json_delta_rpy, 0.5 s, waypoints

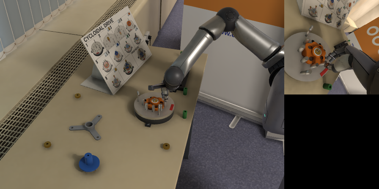R 506 -105 86, 0 0 -100, 33 -94 0, 10, tips 13 27 104, 20 49 106, 5 50 105, -8 36 48. Base. Camera 306 917 903, 22 -76 -61, -96 -28 0

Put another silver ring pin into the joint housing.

{"arm": {"position": {"x": 4.0, "y": -78.6, "z": 37.6}, "rotation": {"roll": 0.2, "pitch": 0.0, "yaw": -13.3}, "grip": 0.28, "thumb": {"thumb_x": -0.1, "thumb_y": -4.9, "thumb_z": 0.1}, "index": {"index_x": 0.0, "index_y": 7.6, "index_z": 0.0}, "middle": {"middle_x": 0.0, "middle_y": 6.4, "middle_z": 0.0}, "ring": {"ring_x": 0.0, "ring_y": -2.1, "ring_z": 6.9}}}
